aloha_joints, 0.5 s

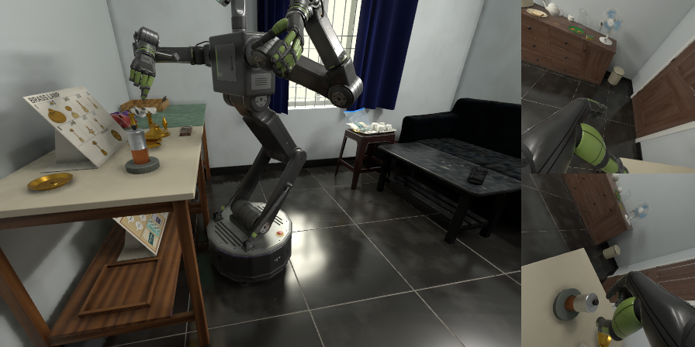R joints 91 29 -81 112 71 -63 1, 455 22 1034, 36 -7 -93, 19 98 0, 22, tips 15 21 124, 15 73 125, 6 43 74, -10 40 66, -21 39 60. L joints -40 56 103 141 84 -106 112, 253 463 1162, 75 -32 -57, -17 -94 31, 96, tips 15 12 123, 21 -106 124, 4 -106 125, -13 -107 122, -28 -104 102. Torso joints 412. Base. Camera 678 989 1142, -55 -72 -42, -79 62 -1
[-0.698, 0.980, 1.806, 2.461, 1.457, -1.844, 1.955, 1.00, 0.015, 0.012, 0.123, 0.021, -0.106, 0.124, 0.004, -0.106, 0.125, -0.013, -0.107, 0.122, -0.028, -0.104, 0.102, 1.580, 0.508, -1.408, 1.963, 1.247, -1.096, 0.017, 0.22, 0.015, 0.021, 0.124, 0.015, 0.073, 0.125, 0.006, 0.043, 0.074, -0.010, 0.040, 0.066, -0.021, 0.039, 0.060, 0.412, 0.000, 0.000, 0.000]

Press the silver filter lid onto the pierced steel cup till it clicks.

[-0.699, 0.980, 1.806, 2.461, 1.457, -1.844, 1.956, 1.00, 0.015, 0.012, 0.123, 0.021, -0.106, 0.124, 0.004, -0.106, 0.125, -0.013, -0.107, 0.122, -0.028, -0.104, 0.102, 1.584, 0.511, -1.404, 1.971, 1.253, -1.103, 0.021, 0.23, 0.015, 0.022, 0.124, 0.015, 0.072, 0.125, 0.007, 0.043, 0.074, -0.010, 0.040, 0.066, -0.021, 0.039, 0.060, 0.412, 0.000, 0.000, 0.000]
